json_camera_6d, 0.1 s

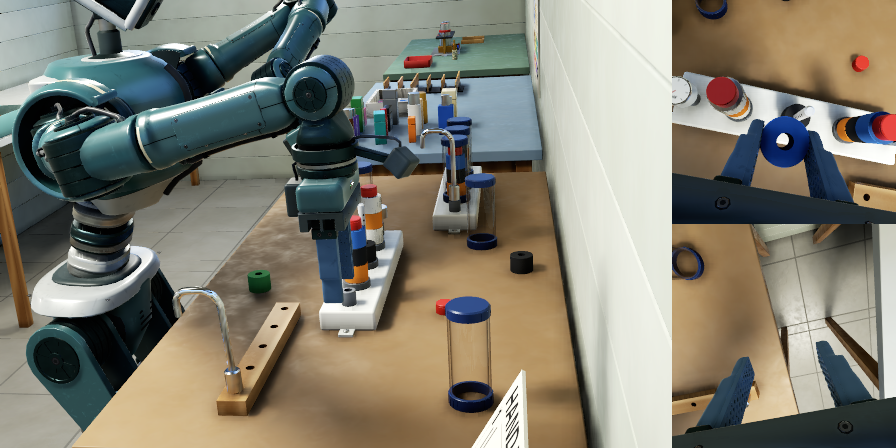R 3 60 975, 10 95 30, -18 31 -93, 58. L 8 -77 1576, 55 82 17, -19 31 -93, 37. Base. Camera 588, -8 -95 -30
{"right": {"position": [0.003, 0.060, 0.975], "rotation": [0.979, -0.036, -0.198, -0.177, 0.314, -0.933], "gripper": 0.058}, "left": {"position": [0.008, -0.077, 1.576], "rotation": [0.813, -0.483, -0.325, -0.185, 0.314, -0.931], "gripper": 0.037}, "base": [0.000, 0.000, 0.000]}

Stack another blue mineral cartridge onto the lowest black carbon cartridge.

{"right": {"position": [0.003, 0.060, 0.975], "rotation": [0.980, -0.036, -0.198, -0.177, 0.314, -0.933], "gripper": 0.058}, "left": {"position": [0.015, -0.075, 1.569], "rotation": [0.813, -0.483, -0.325, -0.185, 0.314, -0.931], "gripper": 0.031}, "base": [0.000, 0.000, 0.000]}
